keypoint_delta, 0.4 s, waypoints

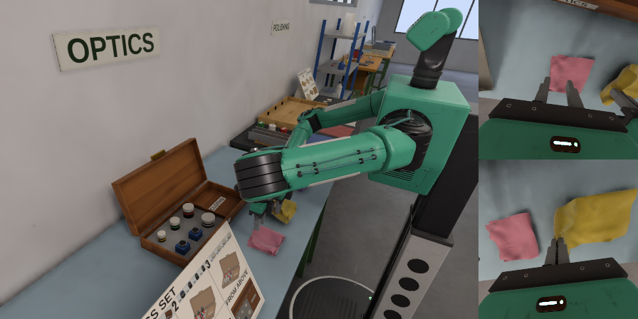R 210 759 959, -1 100 0, 46 0 89, 2. L 119 723 824, 1 100 1, 45 -1 89, 33. Base. Camera 829, 3 48 88, 100 -6 0

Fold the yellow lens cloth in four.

R508496520512501521507498513 L500500500 B500501500
